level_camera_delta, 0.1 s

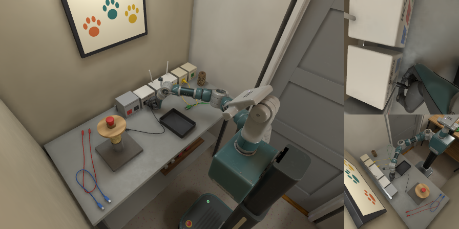R -155 923 957, -89 42 -15, 36 87 33, 0, tips 17 36 106, 19 56 108, 6 45 63, -10 43 55, -22 42 51. Base. Camera 961, 2 73 69, 100 -2 0

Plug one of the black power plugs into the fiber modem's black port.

R498500501500500500499t504521487i505480484m500500500r499500500l500500500 B500500500
